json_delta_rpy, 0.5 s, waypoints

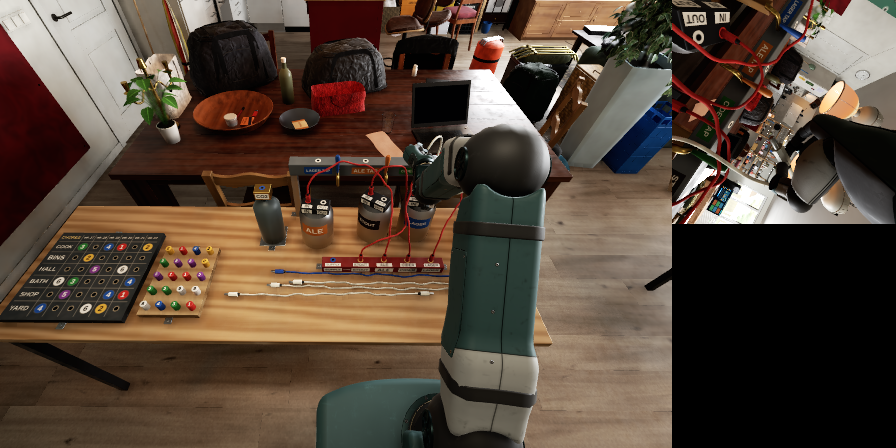R 768 -117 409, 70 -68 -23, 71 70 9, 1, tips 18 36 104, 18 59 108, 7 45 63. Base. Camera 18 172 949, 65 -1 -76, -1 -100 0

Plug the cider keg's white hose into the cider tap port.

{"arm": {"position": {"x": 120.4, "y": -18.1, "z": -31.8}, "rotation": {"roll": -10.3, "pitch": -6.9, "yaw": 0.9}, "grip": 0.00, "thumb": {"thumb_x": 3.0, "thumb_y": 21.9, "thumb_z": -13.9}, "index": {"index_x": 5.5, "index_y": -23.0, "index_z": -16.9}, "middle": {"middle_x": 0.0, "middle_y": 0.0, "middle_z": -0.1}}}
